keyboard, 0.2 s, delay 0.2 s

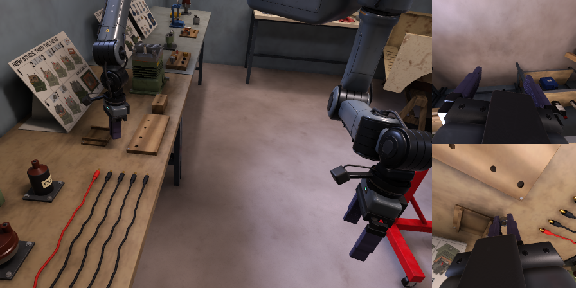R -312 610 914, -9 100 -4, 56 2 -83, 16. L 324 481 408, -11 99 -6, -26 -9 -96, 94. Base. Camera 673, 5 57 82, 100 -8 0

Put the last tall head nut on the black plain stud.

R> a2 r31 w42 k1 j8 x16
